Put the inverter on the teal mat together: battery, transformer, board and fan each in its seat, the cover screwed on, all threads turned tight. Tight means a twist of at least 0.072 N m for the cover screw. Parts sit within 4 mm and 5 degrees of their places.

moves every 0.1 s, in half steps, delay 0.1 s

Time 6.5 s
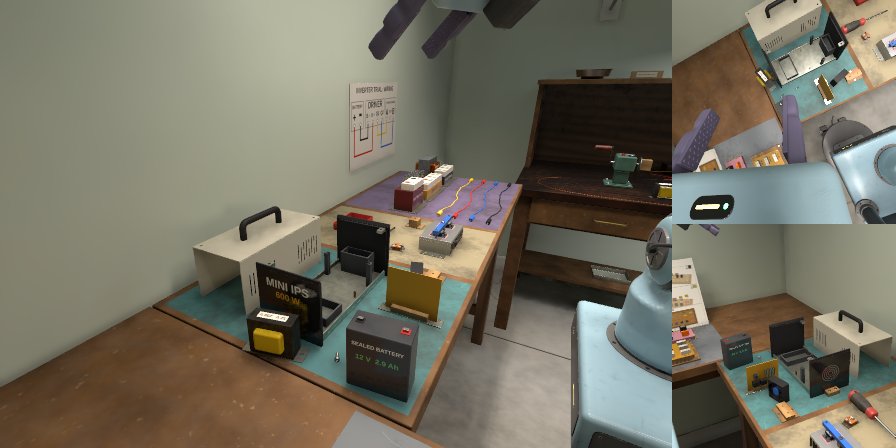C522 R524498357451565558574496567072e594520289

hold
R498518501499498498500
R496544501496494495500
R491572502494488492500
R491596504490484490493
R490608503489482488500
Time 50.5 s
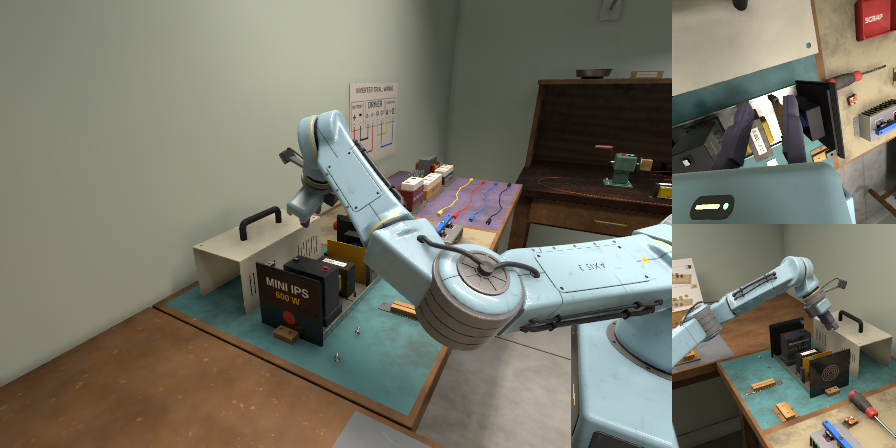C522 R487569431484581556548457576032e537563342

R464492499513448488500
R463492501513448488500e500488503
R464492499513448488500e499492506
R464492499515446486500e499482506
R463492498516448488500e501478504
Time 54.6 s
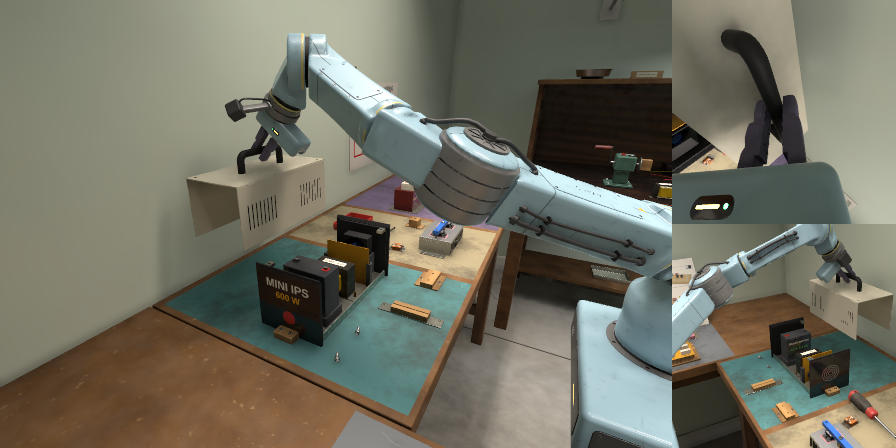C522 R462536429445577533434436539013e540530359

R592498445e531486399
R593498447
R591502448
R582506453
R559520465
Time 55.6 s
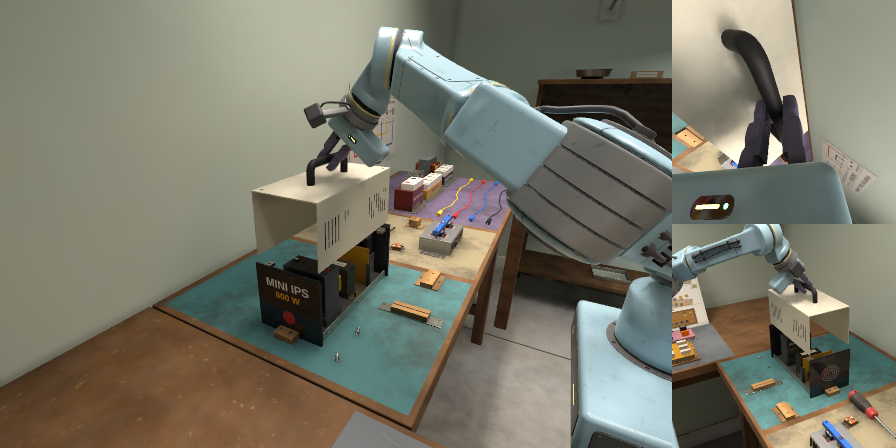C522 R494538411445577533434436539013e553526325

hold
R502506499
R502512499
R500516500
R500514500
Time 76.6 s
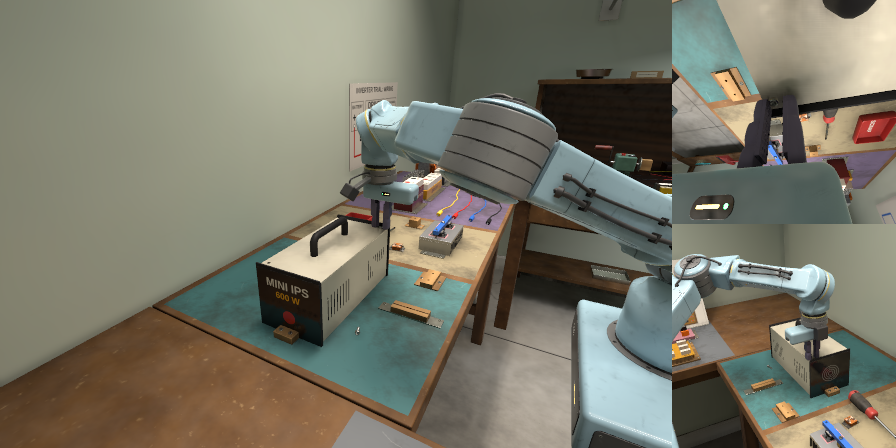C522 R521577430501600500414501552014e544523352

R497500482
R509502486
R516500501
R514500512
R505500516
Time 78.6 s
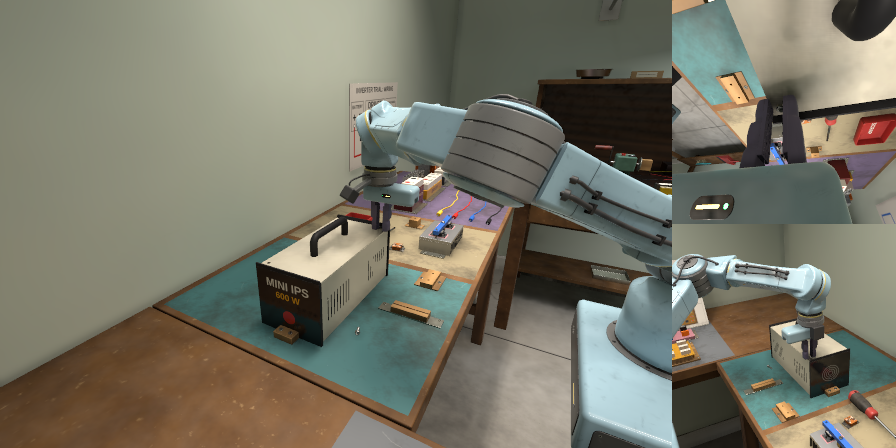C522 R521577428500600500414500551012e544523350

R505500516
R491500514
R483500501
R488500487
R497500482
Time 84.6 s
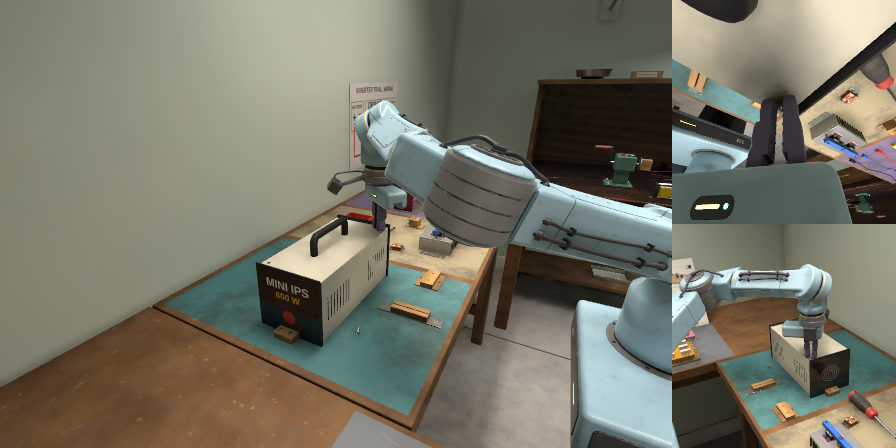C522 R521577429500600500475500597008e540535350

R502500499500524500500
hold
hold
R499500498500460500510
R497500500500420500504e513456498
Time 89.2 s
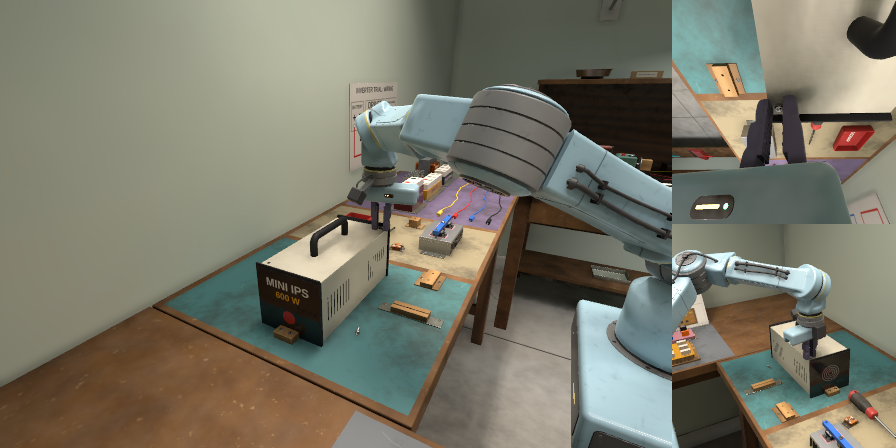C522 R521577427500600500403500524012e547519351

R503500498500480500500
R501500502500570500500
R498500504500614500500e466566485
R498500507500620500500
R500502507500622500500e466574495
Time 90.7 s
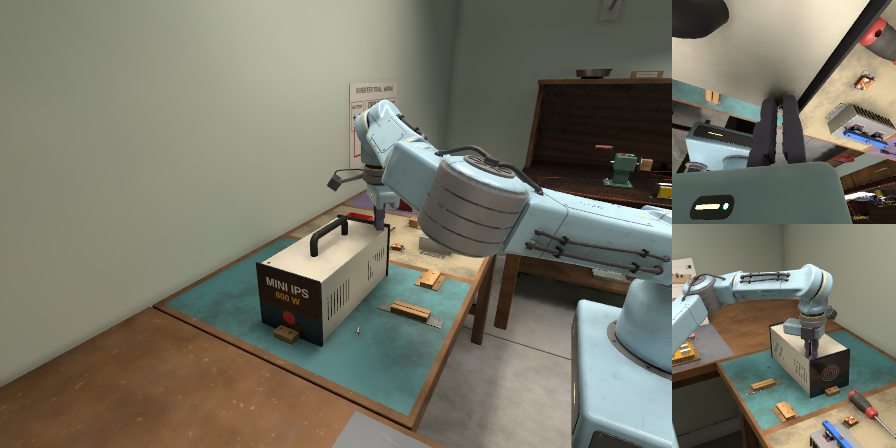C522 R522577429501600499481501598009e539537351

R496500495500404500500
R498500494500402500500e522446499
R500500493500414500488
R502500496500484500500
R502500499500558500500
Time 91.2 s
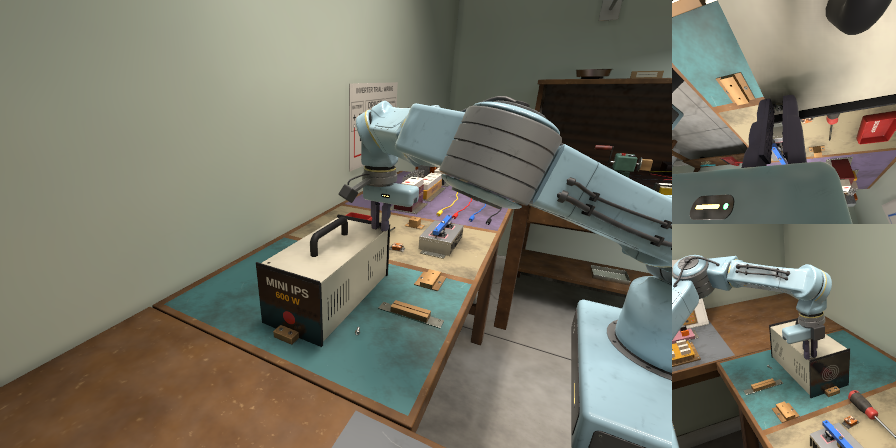C522 R521577428500600500412500548009e544523350

R501500502500592500500e476560495
R502500503500600500500
R502500503500600500500
R502500503500594500500
R503500500500560500500
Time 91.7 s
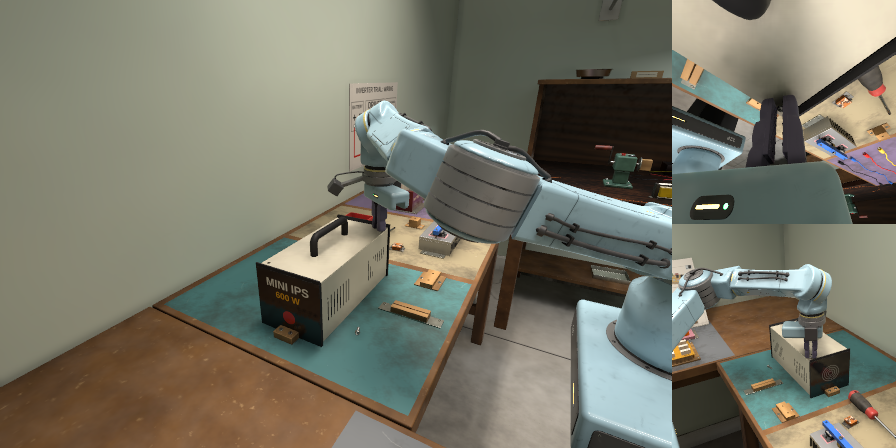C522 R521577429500600500467500594008e540535350

hold
hold
hold
R501498502499502498510
R501498504499502498505
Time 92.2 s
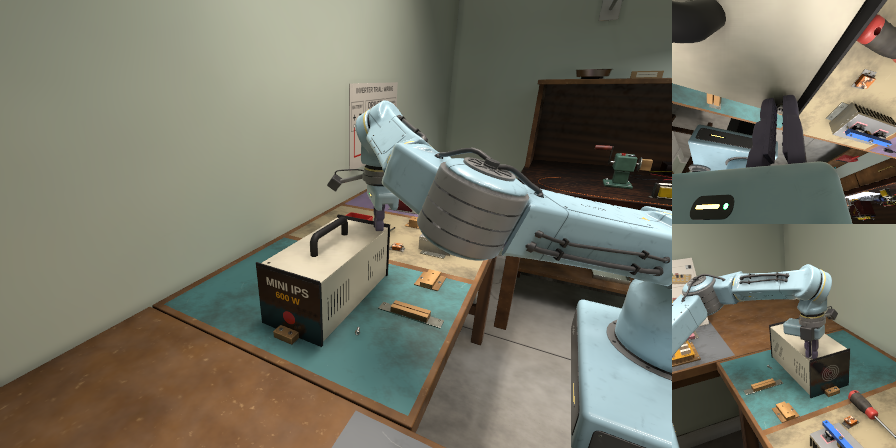C522 R521577429500600500492500600007e539539351

R501494504
R501486502500502500516
R500466497501498502500e506480501
R497450492503488500500
R495458481507470500500
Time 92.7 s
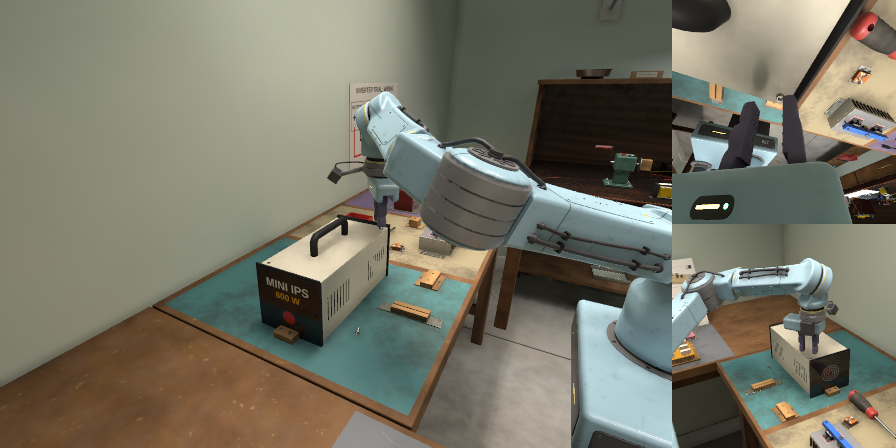C522 R522572429500600501490499600029e539536351

R493476470512452499500
R492490463514442499500
R492496466514440499500
R491500464514440499500e520496444
R489500463514440499500e522498446
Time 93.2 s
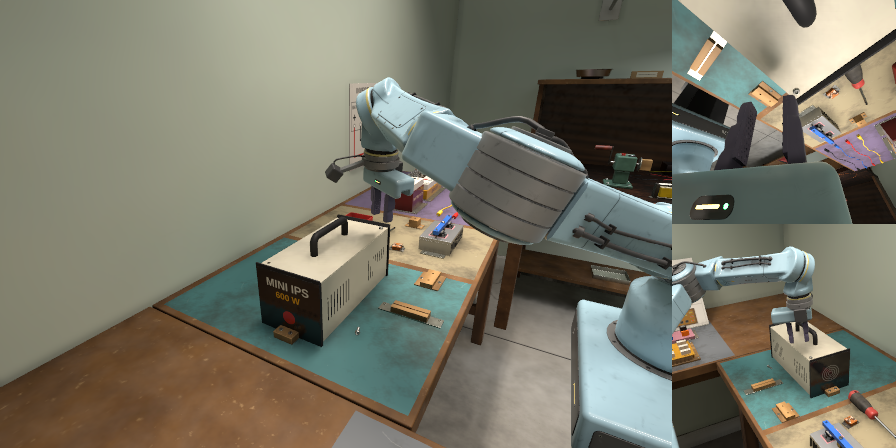C522 R520567421498599512445489583029e545529340

R489500463514440499500e526492448
R491498464514442499500e526490452
R489498463514442499500
R490498460514440499500
R491500462514440499500
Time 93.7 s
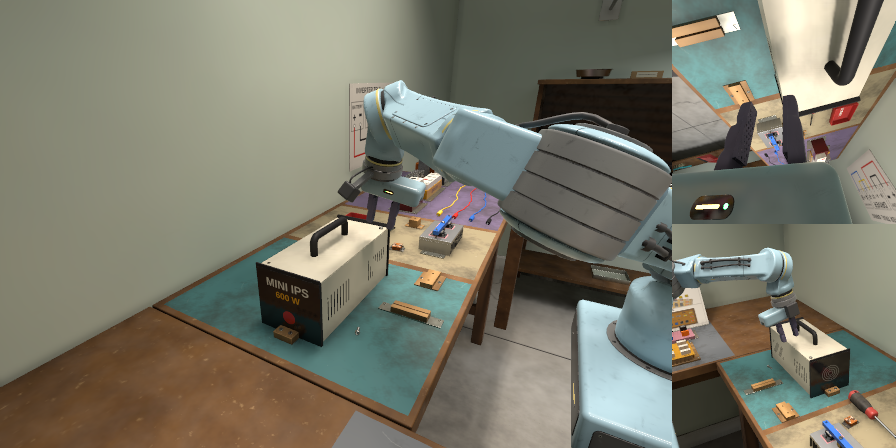C522 R517567411489597521410481538029e551527326

R489500463516440501500e534484459
R488500461514440499500e532486463
R490500460514438499500
R490498460514440499500
R490498460514440499500
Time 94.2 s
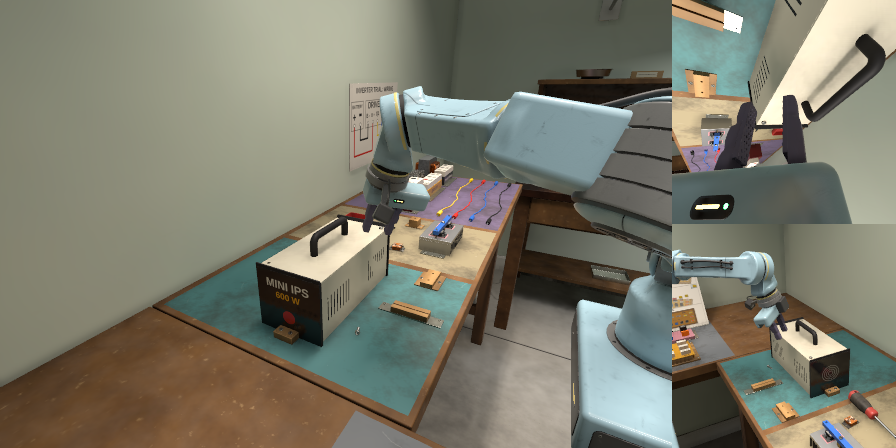C522 R514567400476594524404480480029e561522316

R489500458514440499500e537472479
R490498460516440501500e535472483
R490498460516440501500e536468488
R490500460514440499500e535464493
R490500460514440499500e534462499
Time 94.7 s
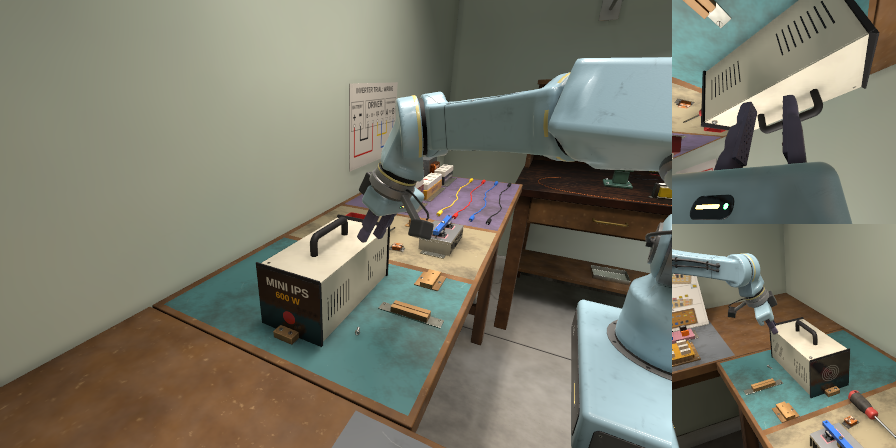C522 R511567389463591520431487429029e571513311

R490502457514440499500e532462503
R491514459514442499500e525470503
R491534462513444500500e514482505
R493566475508462501500e491508502
R498594487506480501500e471534495
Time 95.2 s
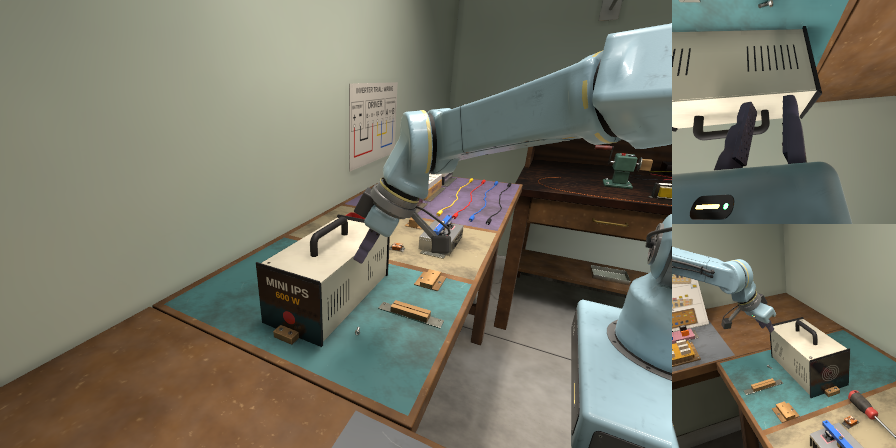C522 R508572379456589509477498403029e578505311

R499608496502492499500e459554489
R500604497500498500500
R500582500
R503560500
R501532502
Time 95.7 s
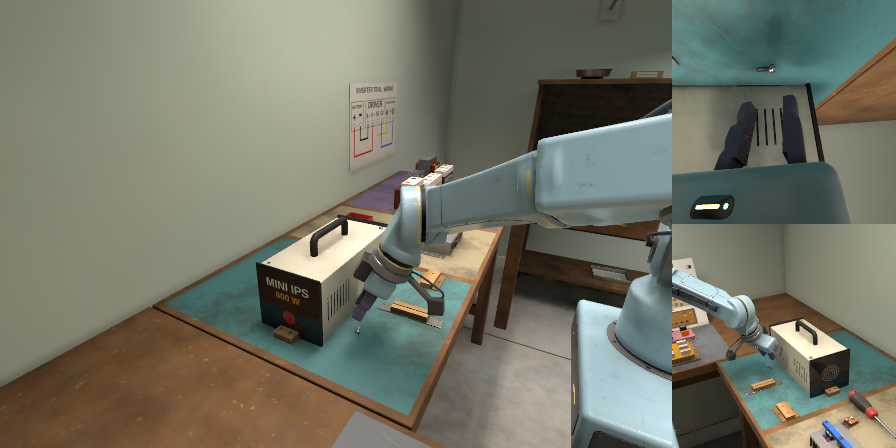C522 R508597378455589508483500402029e569518310

hold
hold
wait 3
R499500498
hold
hold
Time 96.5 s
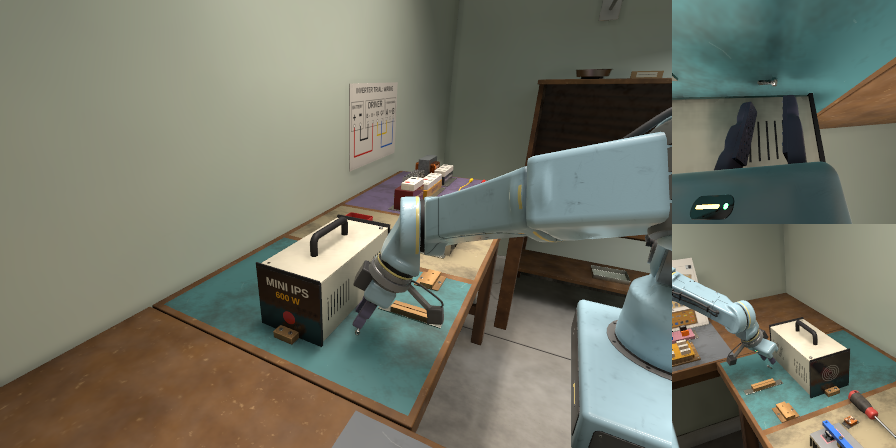C522 R508600378455589508482500402029e567520309

hold
R497516502
R492530503500498500500
R494530505
R499520506
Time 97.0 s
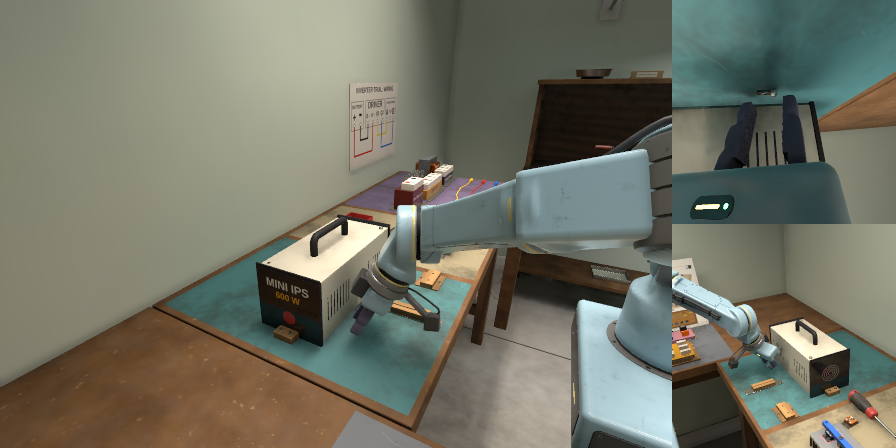C522 R507604378455589507483500401029e565523310

R500510503
hold
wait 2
R501500502
R502500503500500500471
hold
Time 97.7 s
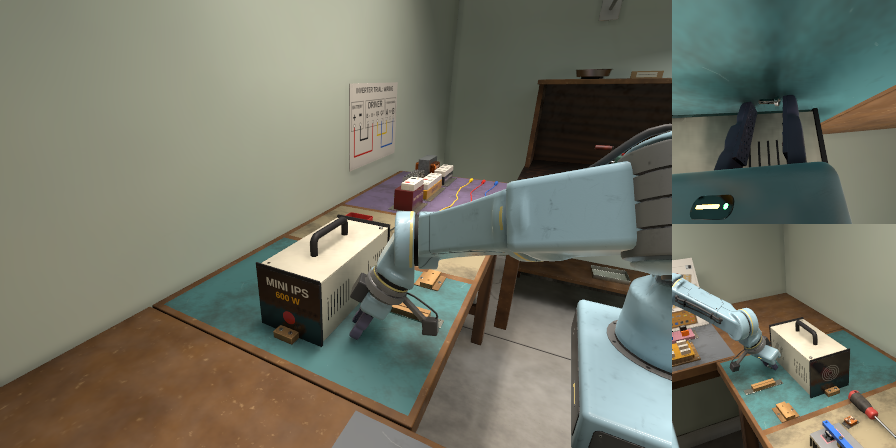C522 R507606379455589507483500401029e564525310

hold
hold
hold
hold
hold
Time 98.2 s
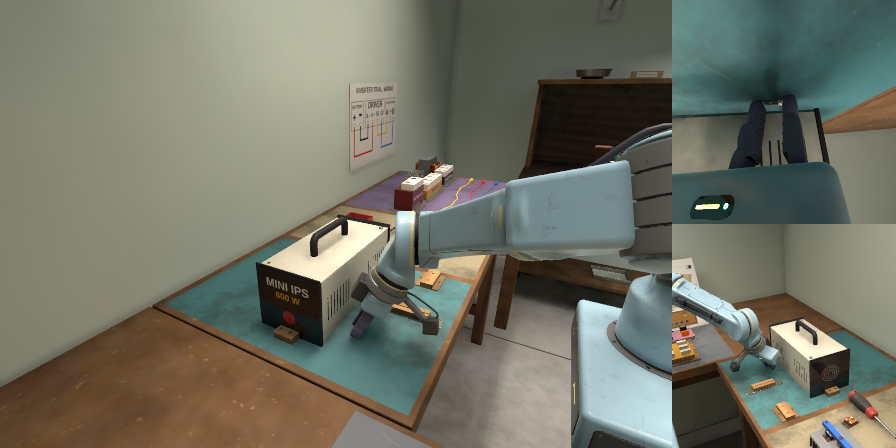C522 R507606379455589507483500401019e564525310

hold
R494488489
R490478480500502500500e516496485
R489488473
R488504471500502500500
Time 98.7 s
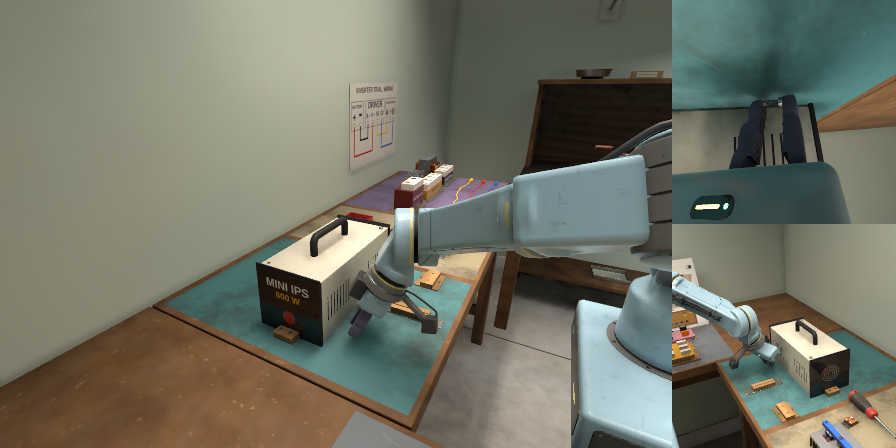C522 R506603377455589507483500401019e565524309

R491512482500502500500
R496514495500502500510
R500510500500500500508
R500504500
hold
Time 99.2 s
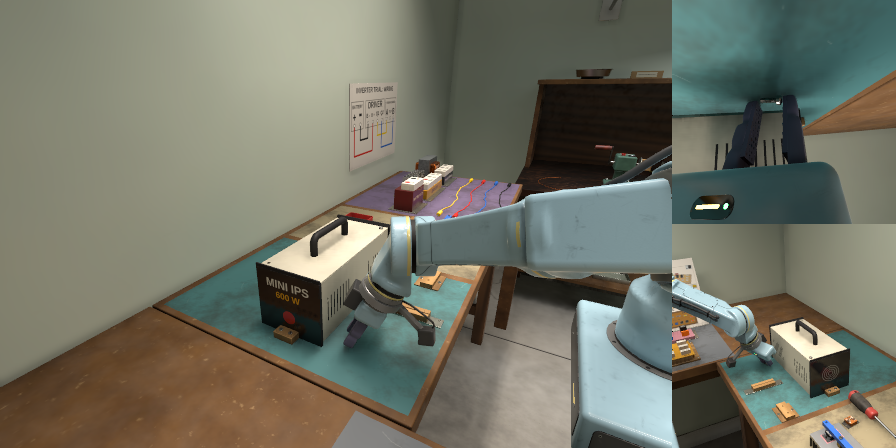C522 R504606373455589508481500402028e566527306

hold
hold
hold
hold
R500500497
R499496496
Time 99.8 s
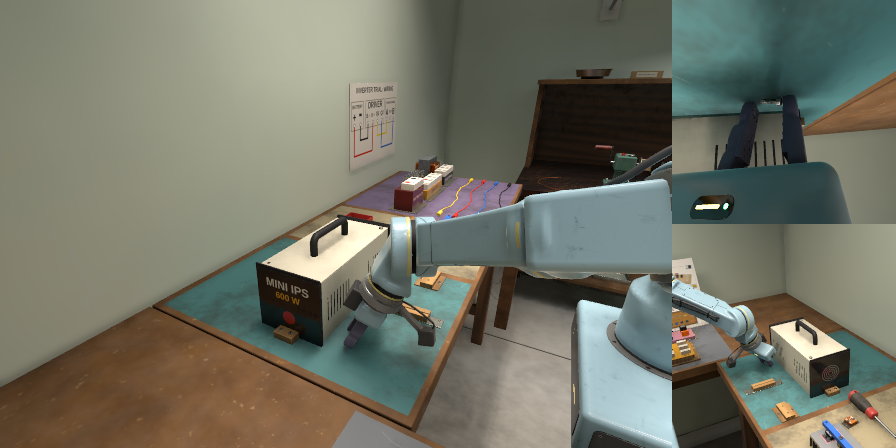C522 R504606373455589508482500402027e566527306

R500472497
R500444500
R502420499505492494500e529444508
R502412499511482484500e531438514
R503436498516472475500e518454517
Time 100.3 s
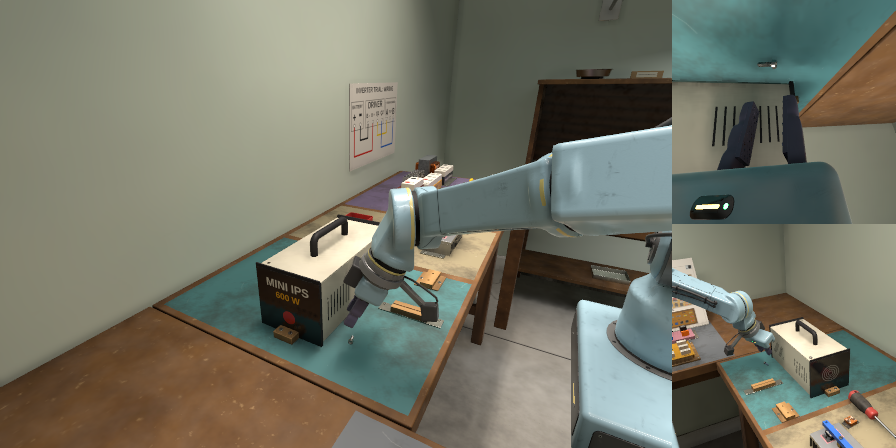C522 R504592372458590509486503401027e571519307

R504472499520462467491e502480513
R503492498525458463500
R504498499525458463500
R506502498524456462500
R506502501525456463500
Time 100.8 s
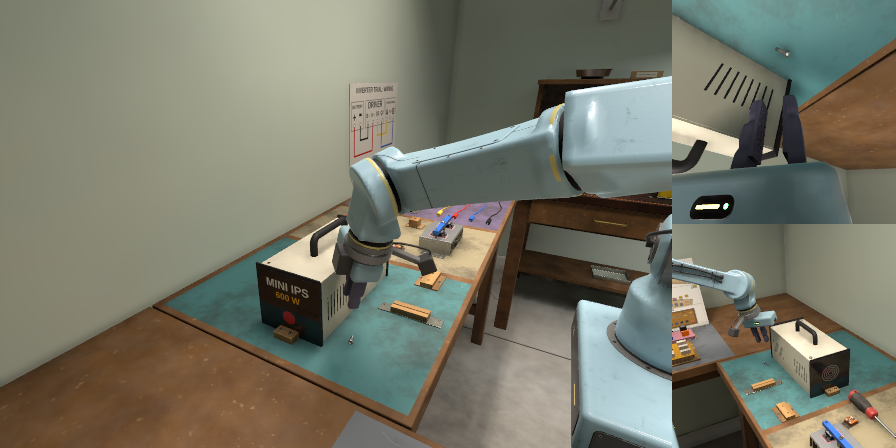C522 R506586372483597518526522406018e572513310

R504500499525458463500e491520494
R504498499525458463500
R504500499525458463500
R506498501524456462500e494520489
R503498500524456462500
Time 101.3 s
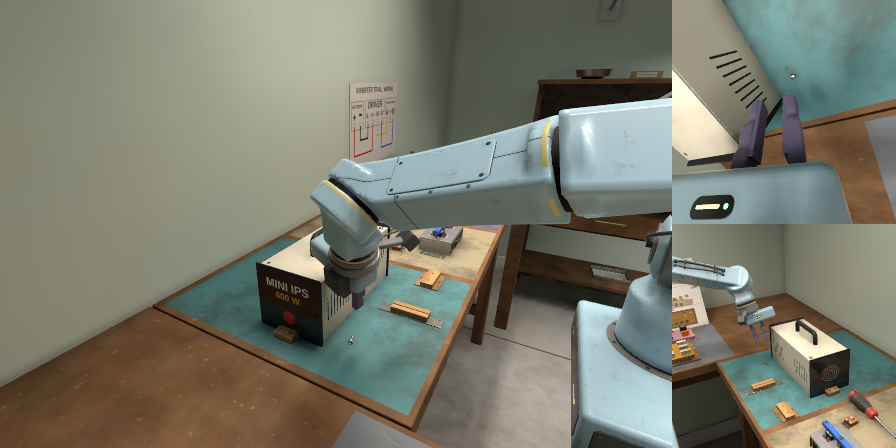C522 R507586372506592538568524431018e570517309

R501498502525458463500
R500500500525456463500
R500508500525458463500e500534477
R501534502521464469500e498546474
R500560500515472476500e493554478
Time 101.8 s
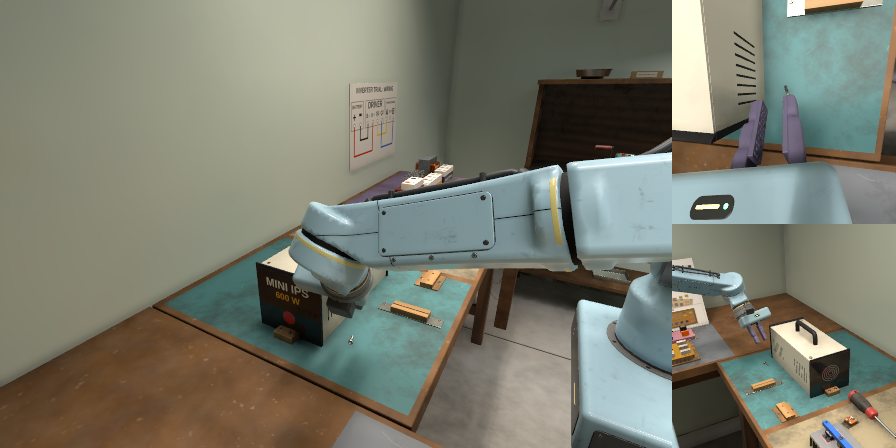C522 R507587372515577562595507468018e569523305

R500564500508484487500
R502554499
R501530502
hold
R500500500
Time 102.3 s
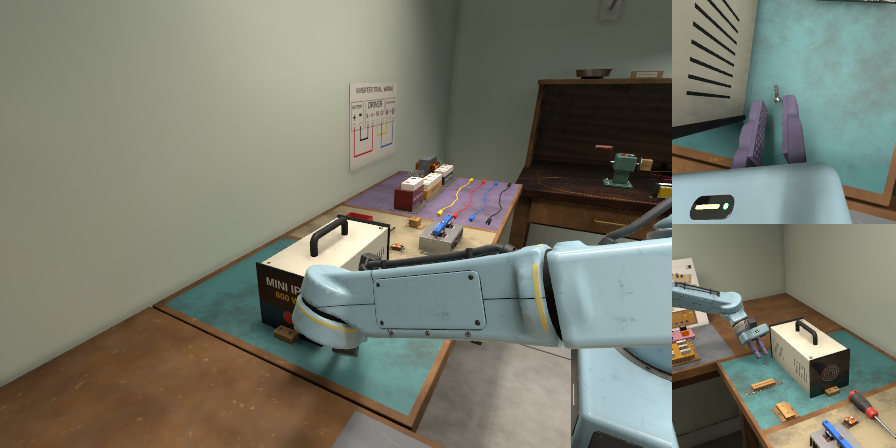C522 R508600372515572568598500478018e567534302

hold
R500502500
R499514508
R498526514502502499500
R497526512
R496520505
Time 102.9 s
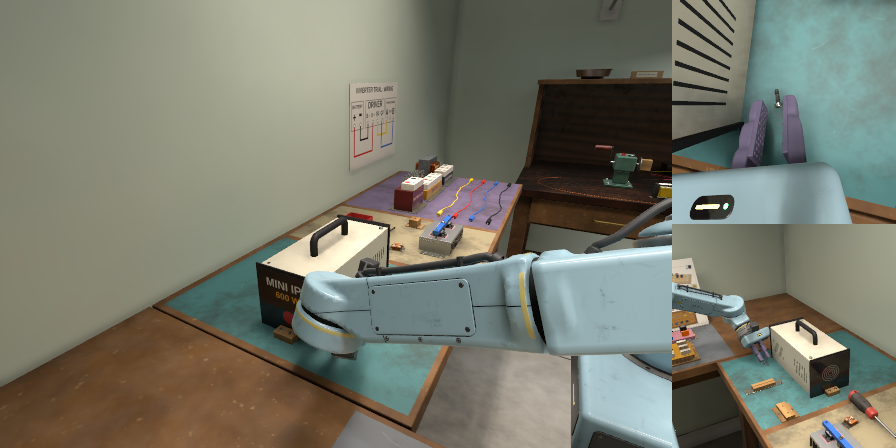C522 R507604374516572568597500477018e565536302

R498510501
hold
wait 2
R497500500500500500482
hold
hold
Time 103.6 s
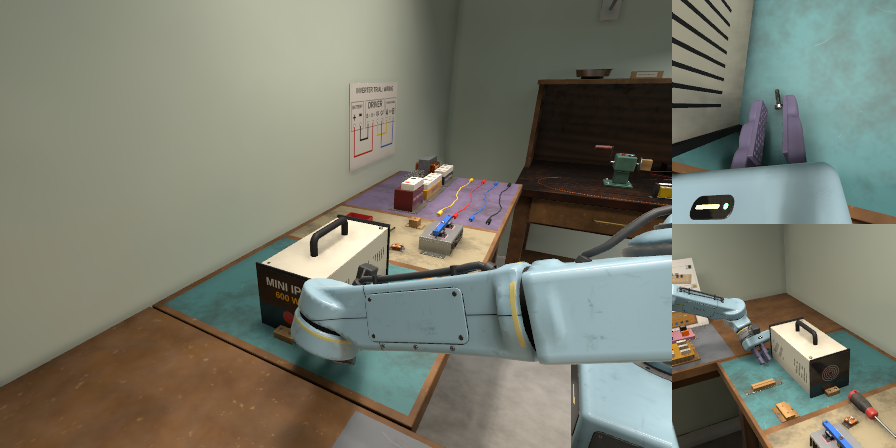C522 R507605374516572568597500477018e564537303

hold
hold
hold
hold
hold
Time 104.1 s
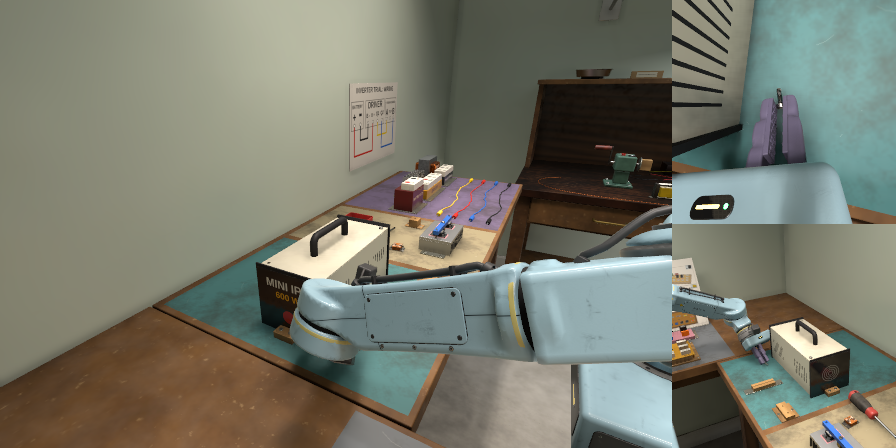C522 R507605374516572568597500477007e564538303

R500470500e508488497
R500438500
R500412500
R500398500e521438511
R500390500500500500500e524438512
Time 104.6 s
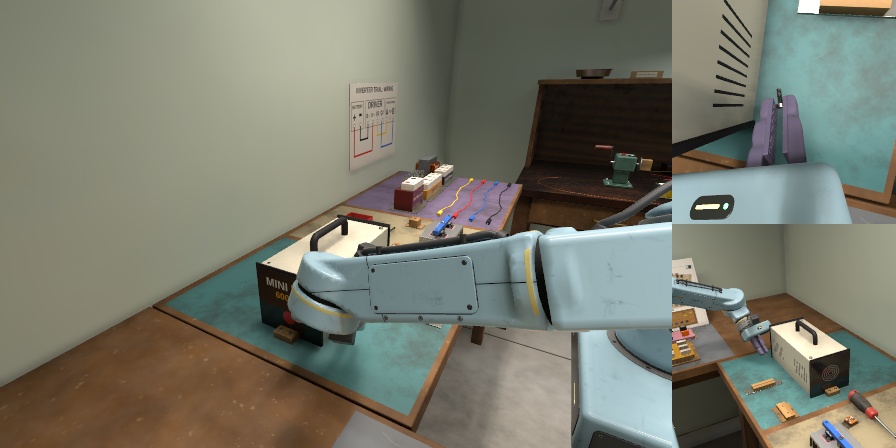C522 R507594374516572568597500477007e567531304

R497392502496498501500e519436521
R481416512478498501500e502426552
R463440521460496503500e484420585
R451472528446494506500e471426607
R447496526440492508500e463444616
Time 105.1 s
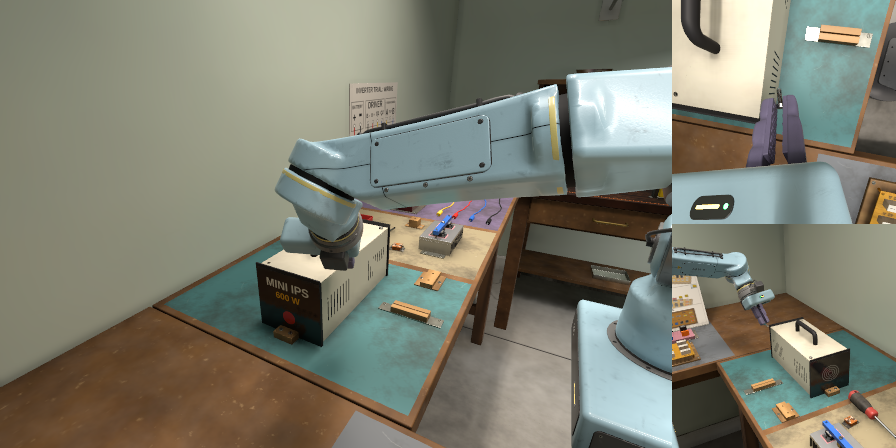C522 R502569376513582556598498480007e569511315

R442504526436492508500e460460623
R445504527436492508500e458476627
R444504525436492508500e458492627
R444502525434492510500e457508628
R444500525434492510500e455524630
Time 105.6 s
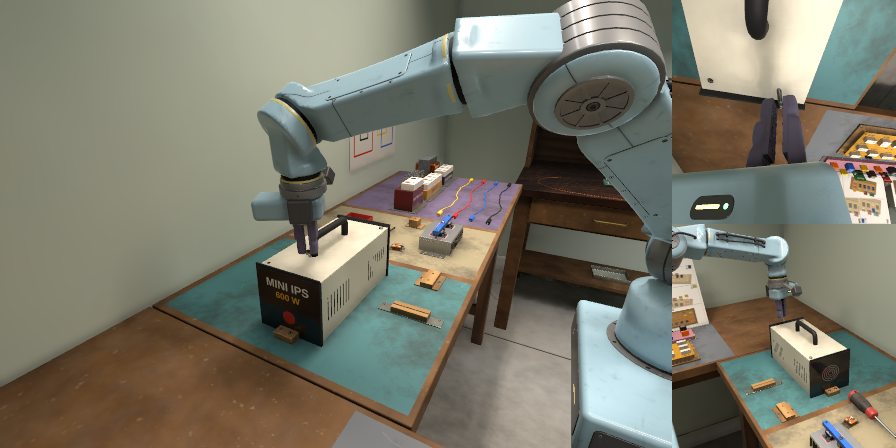C522 R488569383505600504599495489007e558503347

R445500527436494508500e455542630
R447500526438494507500e457560628
R453504524442494506500e461572617
R468518517459496506500
R482534509477498503500
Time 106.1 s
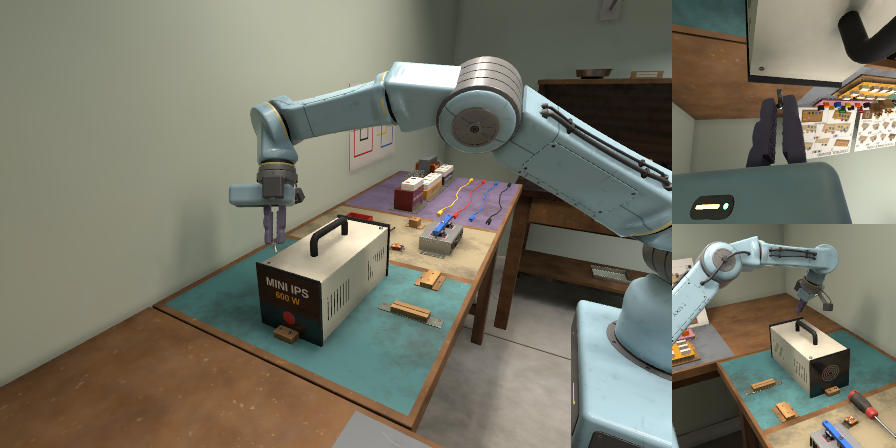C522 R474568390500586449600498498007e547515381

R493526500
hold
R500500500
hold
hold
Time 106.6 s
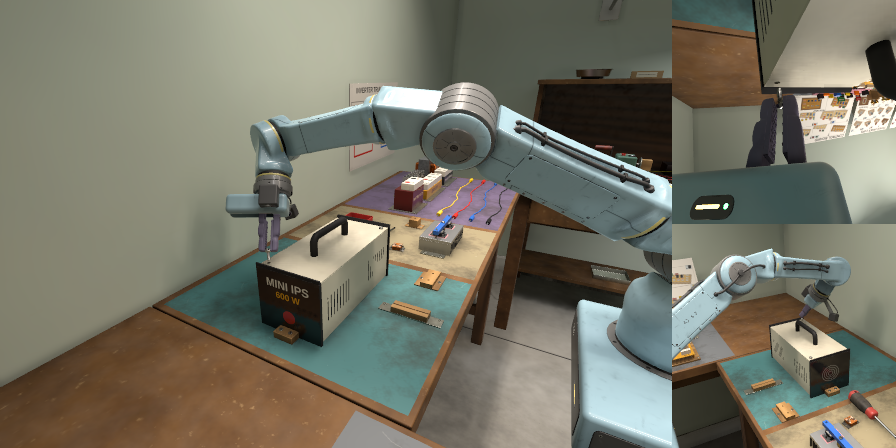C522 R471573391500581441600500499007e545521386

R500506500498500501500
R500510500
R500510500
R500510500
R500510500
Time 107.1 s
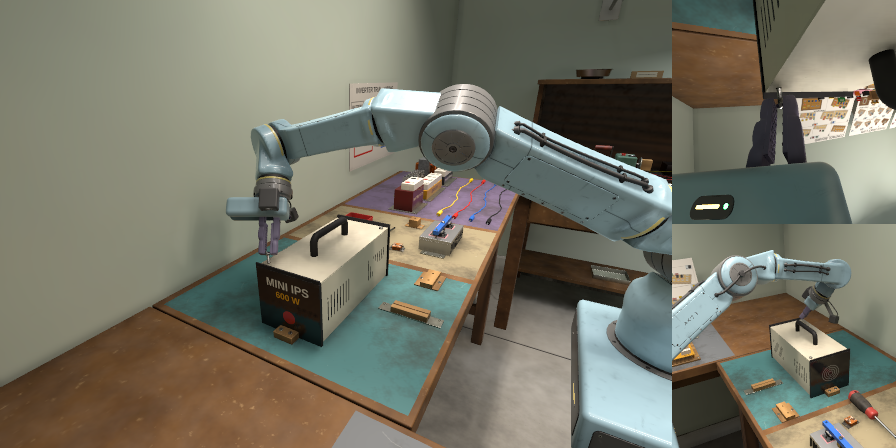C522 R471574391499580440600500499007e544521386

R500510500
hold
R500502500
hold
hold
R500500500500500500510
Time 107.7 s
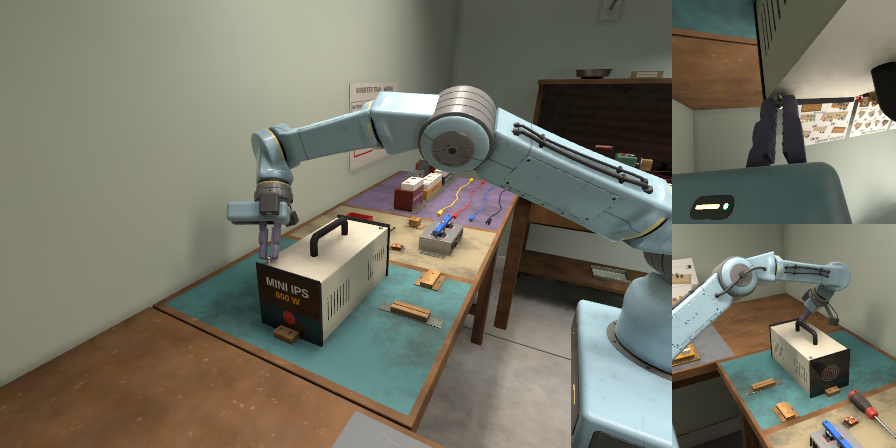C522 R471576391499580440600500499007e544522386

R500500500500500500507
R502500499
R504498499
R503492500503498500500
R501486502511496502500
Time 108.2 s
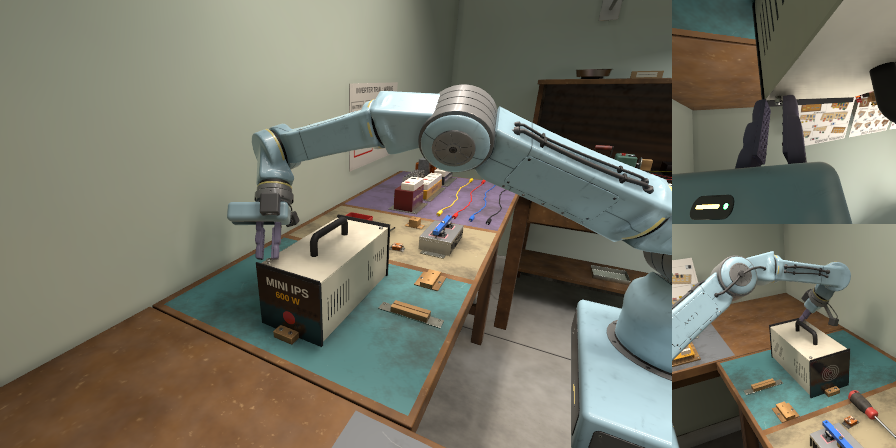C522 R472576391499580440600500499015e544521386

R500490500522490503500
R500496500534484505500
R500502503545480506500
R500502503550478507500
R500500503550478507500e505484431
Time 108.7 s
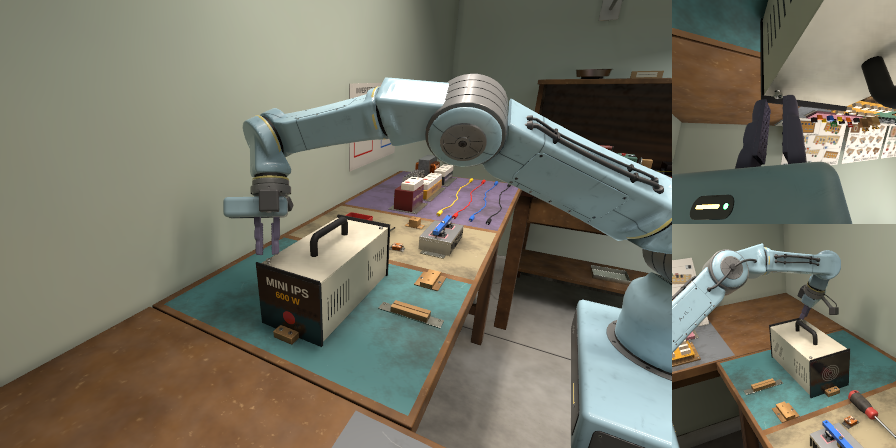C522 R472574392502592462599502511015e545517379

R498500504545480506497
R498502501536484505500
R498504501525488503500
R500504503513494500500
hold
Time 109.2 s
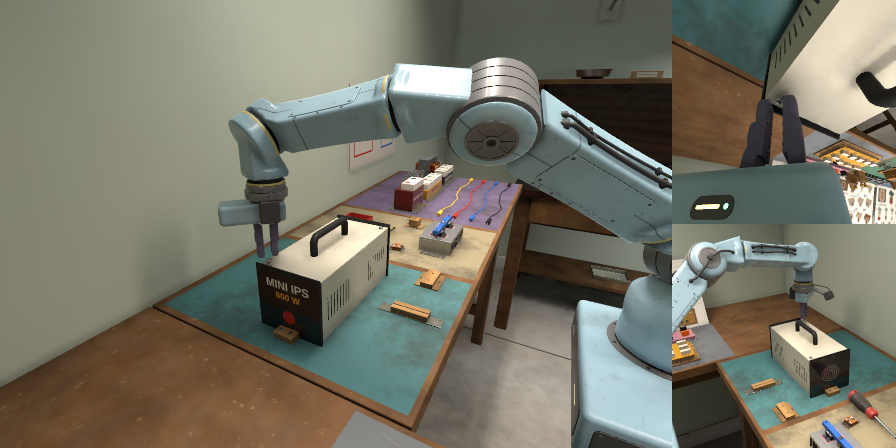C522 R472575392500600498596500527012e547514364

R500500500
hold
hold
R498506501
R498512501500508500488
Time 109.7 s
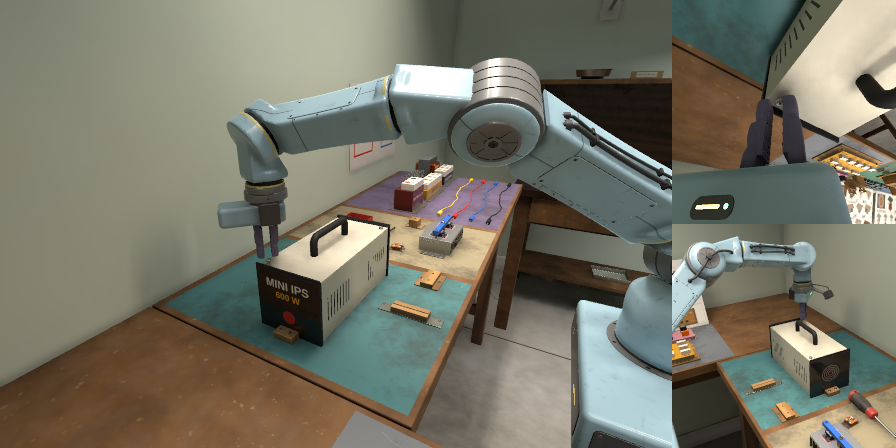C522 R472575392501600500596499528012e547514363

R499512498500546500500
R501504494500590500500e495516474
R502502493500608500500
R502502493500614500500
R501502494500614500500e493524468
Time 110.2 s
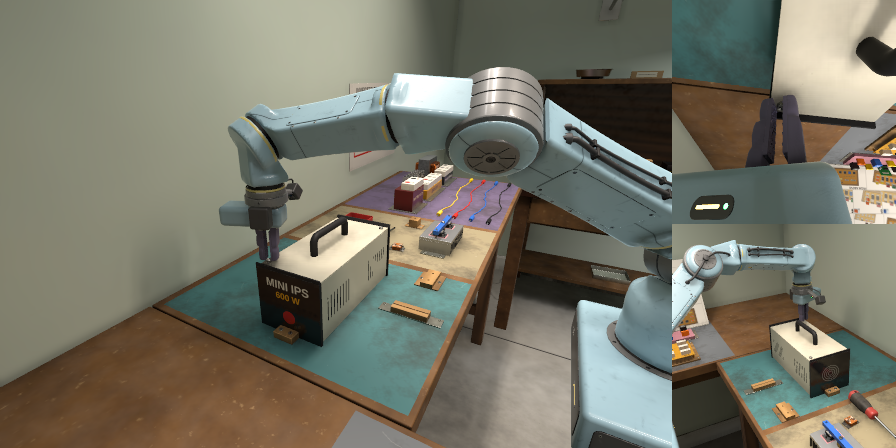C522 R472577392501600500596499474008e546517359

R500502493502614499500
R500502493502614499500
R497502492500612500510e491532474
R498502494500554500505
R502502499500460500500
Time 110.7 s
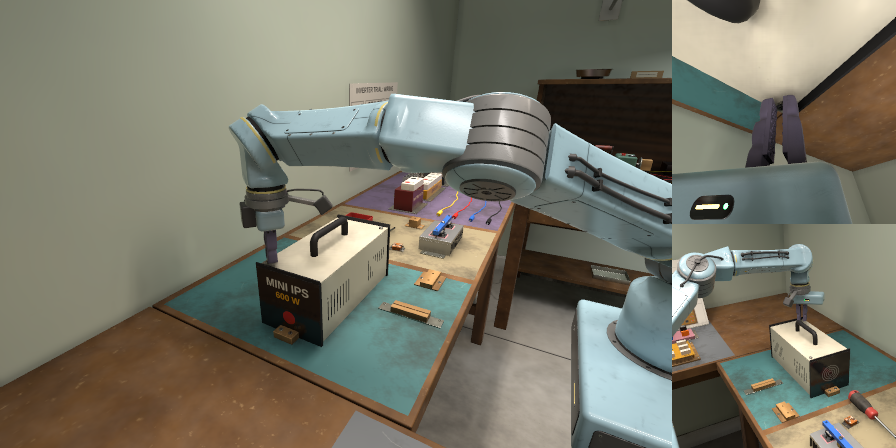C522 R472577390500600499523499403011e544524352

R505500504500404500500
R502500506500388500500e509474521
R499500508500406500500
R496498508500444500500
R492498503501476502500
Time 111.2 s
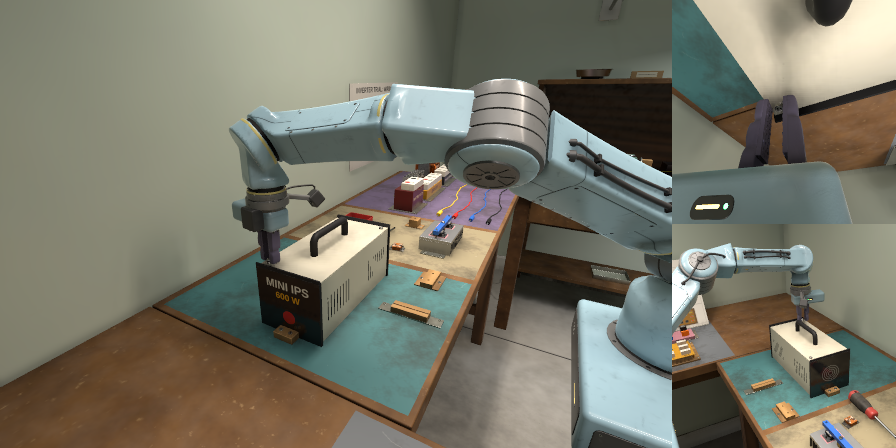C522 R472577391501600499579499439013e545519356

R488500494501492502500
R490500487
R502500483
R513500490
R516500505
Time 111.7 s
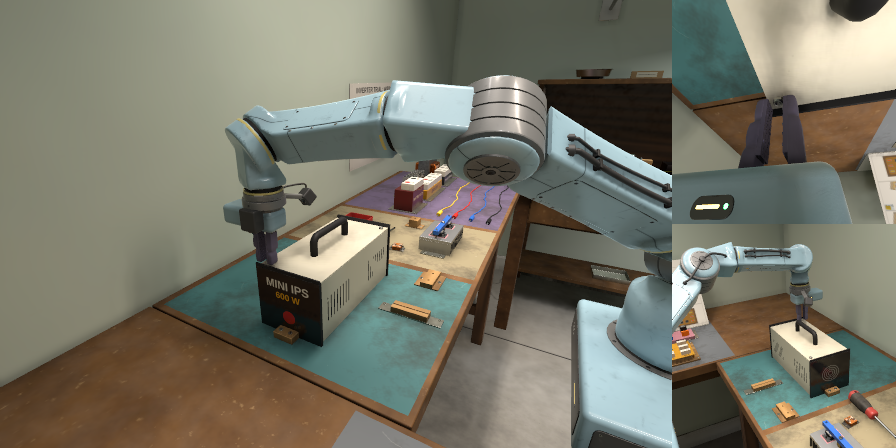C522 R472577389501600500586499449013e546518356

R509500516
R497500515
R486500508
R484500495
R491500484
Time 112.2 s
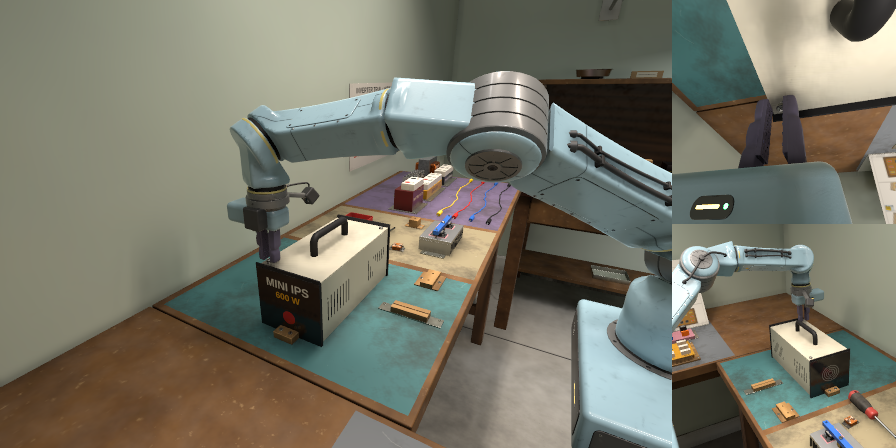C522 R472577391500600500586500448013e545518357

R502500483
R514500492e509492478
R516500505
R508500514
R497500515
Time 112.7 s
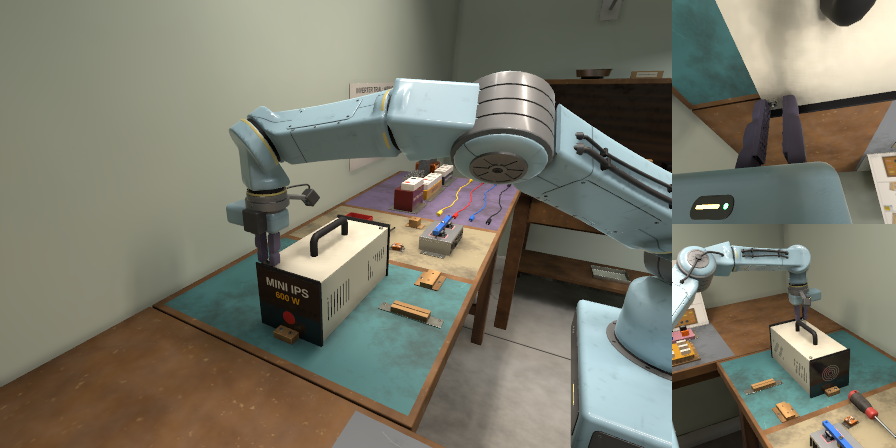C522 R473577389500600500586500449014e546518354

R486500508
R485500497
R490500487
R502500483
R513500490
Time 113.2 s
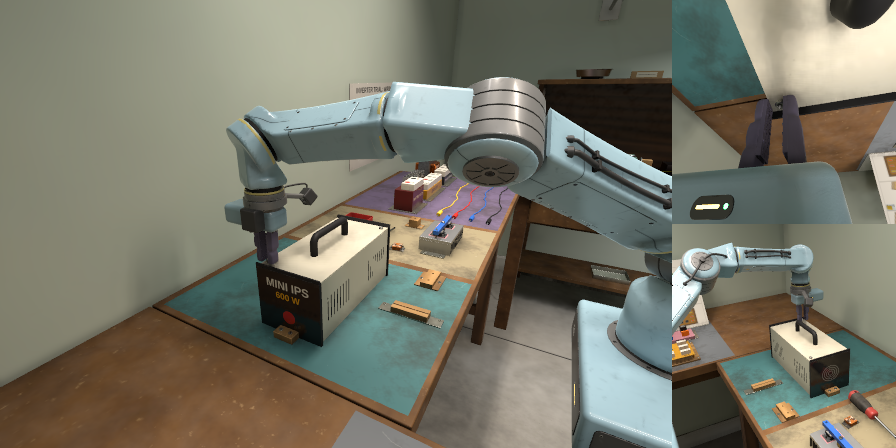C522 R471577390501600500586499448013e545519357

R516500505
R509500516
R497500515
R486500508
R485500497
